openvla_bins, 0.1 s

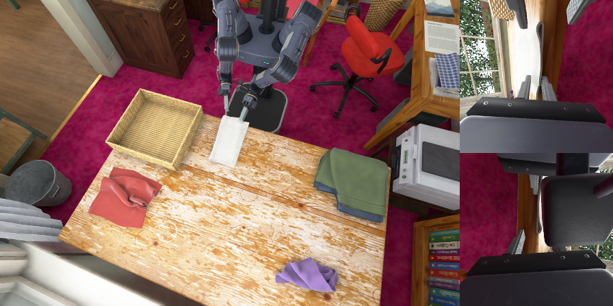R -19 -254 1279, 3 100 -4, -3 -4 -100, 50. L 66 -191 1251, -40 91 2, 21 7 98, 22. Base. Camera 1837, -4 -41 -91

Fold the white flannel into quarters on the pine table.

128 128 128 128 128 128 116 128 127 127 128 128 128 42 128 128 128
